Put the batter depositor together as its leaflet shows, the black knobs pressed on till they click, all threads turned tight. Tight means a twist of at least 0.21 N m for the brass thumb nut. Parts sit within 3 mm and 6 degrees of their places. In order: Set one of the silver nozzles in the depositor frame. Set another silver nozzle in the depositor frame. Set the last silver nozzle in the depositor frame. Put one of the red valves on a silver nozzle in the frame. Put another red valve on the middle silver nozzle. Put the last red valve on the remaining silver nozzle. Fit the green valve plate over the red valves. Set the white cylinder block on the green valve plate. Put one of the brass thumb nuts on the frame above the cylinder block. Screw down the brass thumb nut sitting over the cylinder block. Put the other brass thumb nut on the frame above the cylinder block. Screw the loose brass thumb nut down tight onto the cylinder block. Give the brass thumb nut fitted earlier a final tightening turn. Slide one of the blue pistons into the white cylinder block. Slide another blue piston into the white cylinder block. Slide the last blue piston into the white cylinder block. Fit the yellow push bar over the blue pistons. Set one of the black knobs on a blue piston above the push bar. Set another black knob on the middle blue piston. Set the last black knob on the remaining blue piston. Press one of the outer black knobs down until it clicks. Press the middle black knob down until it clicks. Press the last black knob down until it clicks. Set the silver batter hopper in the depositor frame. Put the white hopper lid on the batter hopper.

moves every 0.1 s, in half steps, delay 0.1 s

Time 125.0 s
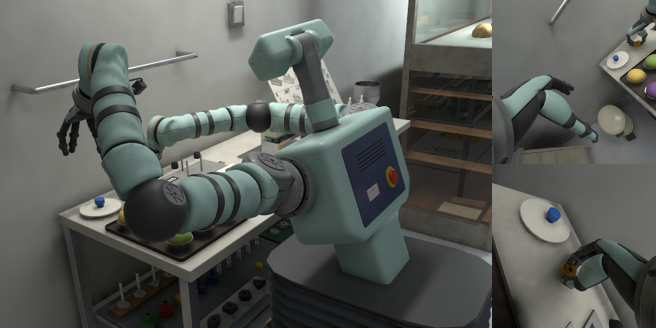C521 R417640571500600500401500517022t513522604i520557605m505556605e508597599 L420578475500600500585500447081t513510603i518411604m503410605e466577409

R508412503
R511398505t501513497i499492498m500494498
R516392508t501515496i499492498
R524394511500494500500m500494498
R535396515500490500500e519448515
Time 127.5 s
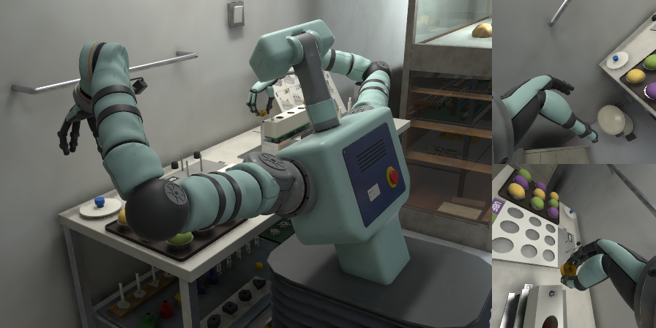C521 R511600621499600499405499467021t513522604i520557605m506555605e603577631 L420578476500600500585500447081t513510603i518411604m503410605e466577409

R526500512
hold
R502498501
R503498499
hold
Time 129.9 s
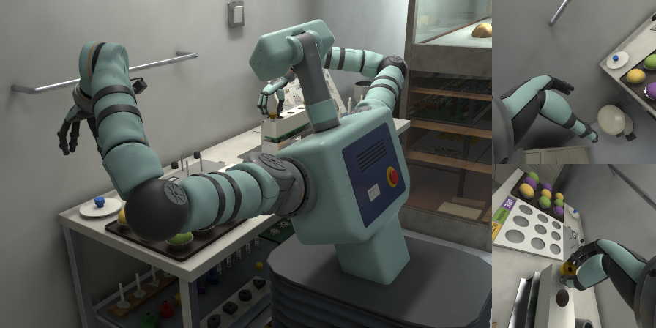C521 R518604625499600497406498465021t514522604i521556605m505554604e610573626 L420578476500600500585500447081t513510603i518411604m503410605e466577409

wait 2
Rt501511497i499493498m500496498
Rt500504499i500498499m500499499
Rt500499500i500501500m500501500
Rt500499500i500501500m500501500
Rt500498500i500502500m500502500
Rt500498500i500502500m500503500
Rt500494500i500506500m500507500
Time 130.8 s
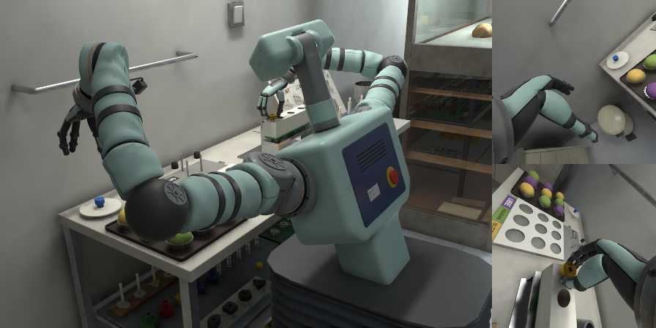C521 R517605625499600497406498465026t514519604i521559605m505557605e610574626 L420578476500600499585500447081t513510603i518411604m503410605e466577409

Rt500489500i500511500m500512500
Rt499485500i500516500m500516500
Rt499483500i499518500m500518500
Ri499512500
hold
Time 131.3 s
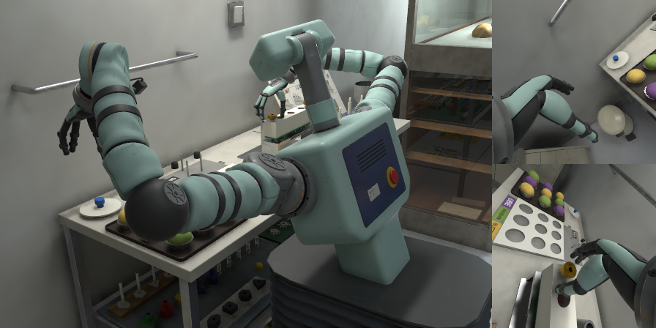C521 R517605625499600497406498465061t513503605i520577605m505576605e610574626 L420578476500600500585500447081t513510603i518411604m503410605e466577409

hold
hold
R499498497
R485500490503500499500
R470500483506500499500
R468500484506500499500
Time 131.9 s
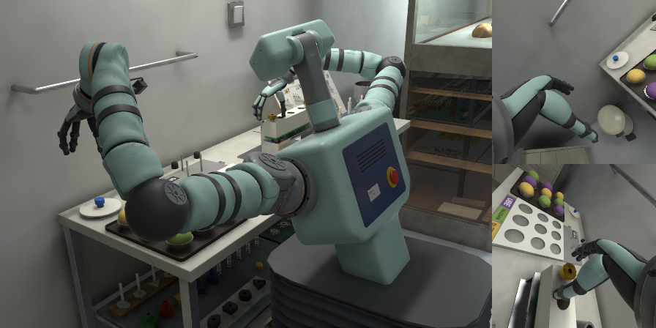C521 R516605624499600498406498465070t513498604i520580605m505580605e608575628 L421577476500600500585500447081t513510603i518411604m503410605e466577409

R477498488
R488498485
R496498481t500506501
R492496476t501508501
R485496479t501510502
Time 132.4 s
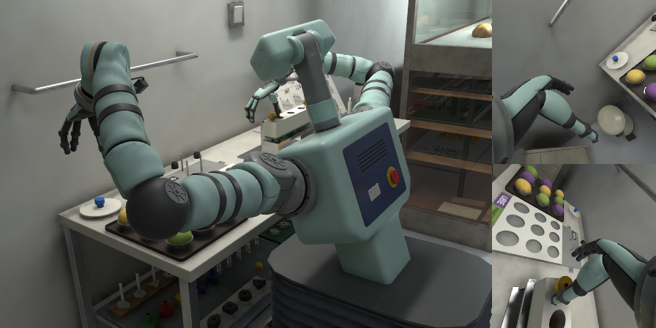C521 R511605621500600500406500465076t512492603i520580605m505580605e602579632 L421577476500600499585500447081t513510603i518411604m503410605e466577409

R479496489t499511502
R478498498t495511501
R481498507t493510501
R486498515t490507500
R494500517t490502500
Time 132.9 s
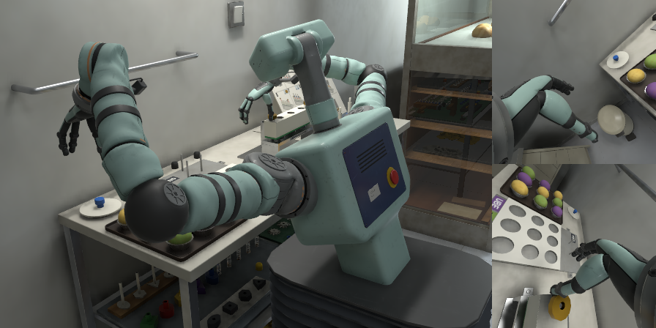C521 R506605618500600500406500466066t519502605i520580605m505580605e597581634 L420578475500600500585500447081t513510603i518411604m503410605e466577409

R501498520t491499499
R509498520t493496499
R514498519t495493499
R520498513t498491499
R525498506t500490499
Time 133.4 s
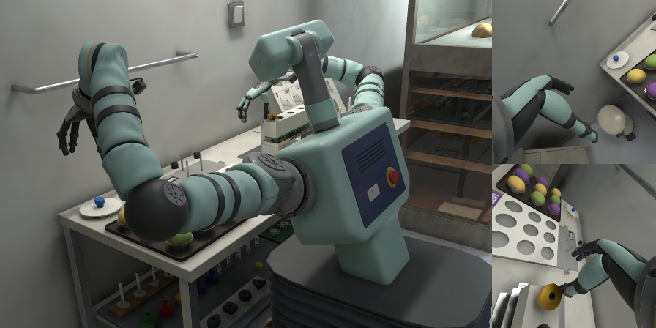C521 R505605623500600500406500465061t508507605i520580605m505580605e596582635 L420578475500600500585500447081t513510603i518411604m503410605e466577409

R525498497t503489499
R524498489t506489499
R516496482t510491500
R511496476t512495500
R502496475t513499501
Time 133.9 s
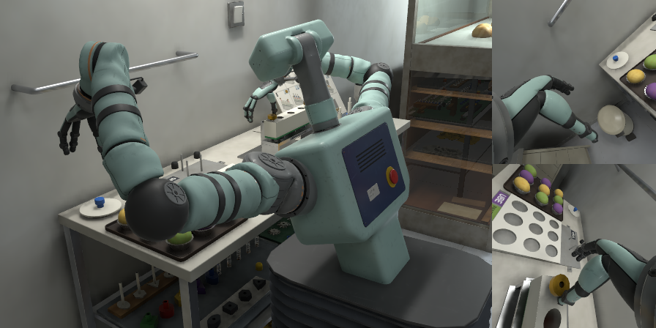C521 R510605622500600500406500465074t504494602i520580605m505580605e602579632 L421577476500600499585500447081t513510603i518411604m503410605e466577409

R492496476t513503502
R485496483t509506502
R479498491t503508502
R481498500t500511502e479508510
R483498508t496511502
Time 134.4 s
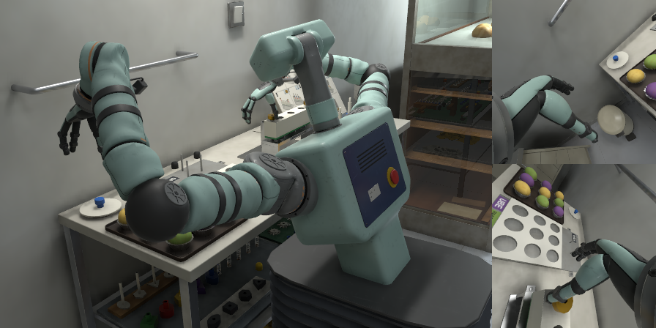C521 R508605618500600500406500465078t521490603i520580605m505580605e599581634 L420578475500600500585500447081t513510603i518411604m503410605e466577409

R489500514t494509502
R494500520t493506501
R502500523t491503500
R510500521t489499500
R519498519t487495499
